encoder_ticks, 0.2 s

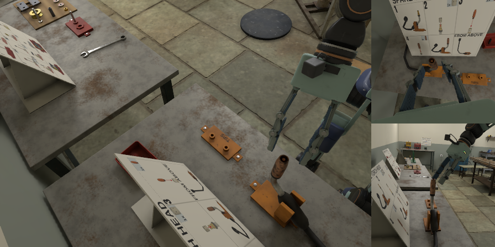R joints 6 7 -30 122 54 36 95, 501 -180 225, 59 10 -80, 16 -99 0, 55. Torso joints 352. Camera 812 -141 699, -38 -43 -82, -66 75 -8
2116,2132,1708,3437,2664,2454,3132,55,352

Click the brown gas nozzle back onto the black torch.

2106,2061,1689,3427,2547,2495,3235,55,352
